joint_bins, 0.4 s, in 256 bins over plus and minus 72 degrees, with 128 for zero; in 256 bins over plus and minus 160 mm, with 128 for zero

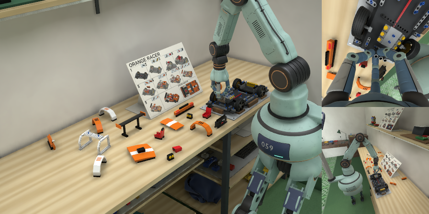R joints 101 31 125 14 26 158, -118 -392 83, -5 0 -100, 4 100 0, 7, tips 0 -10 147, 12 7 146, -10 6 147. Torso joints 261. Base. Camera 1341 630 928, -63 -63 -45, -68 73 -5

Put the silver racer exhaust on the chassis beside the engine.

129 130 130 134 123 121 0 128 128 128 128 128 128 128 128 128 128 128 128 128
